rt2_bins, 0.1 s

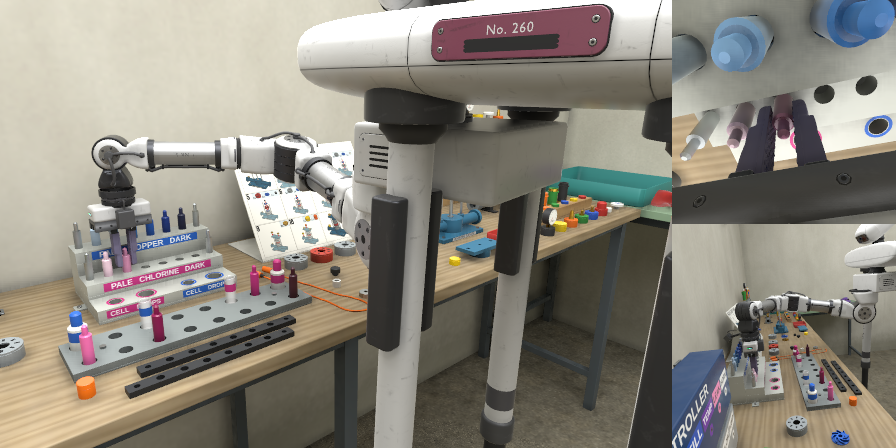R 798 188 935, -1 0 -100, -12 -99 0, 17. Base. Camera -190 576 1292, 67 -69 -28, -72 -69 0

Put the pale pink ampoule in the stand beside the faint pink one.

0 128 128 128 128 128 128 181 128 128 128
